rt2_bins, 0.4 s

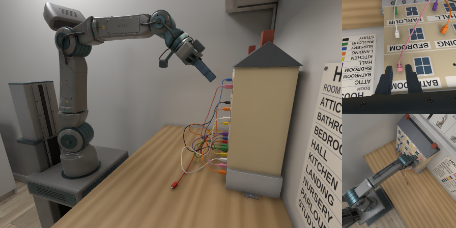R 624 34 1236, 70 1 -72, 0 100 1, 23. Base. Camera 680 -521 1268, -31 91 -26, 95 32 -2

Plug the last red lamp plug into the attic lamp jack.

0 84 119 109 126 127 64 202 128 128 128
